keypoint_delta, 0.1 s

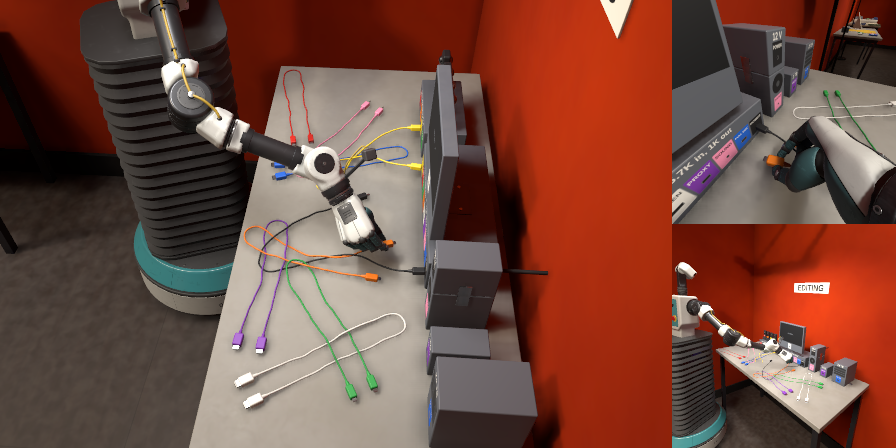R 102 1034 900, 56 83 6, 12 0 -99, 4, tips 15 31 124, 17 56 125, 6 45 64, -10 41 57, -22 41 52. Base. Camera 1089, 0 73 68, 100 0 0

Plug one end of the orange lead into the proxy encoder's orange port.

R511492556503500488499500497t501508498i501492497m500500500r500502499l500500500 B500500500
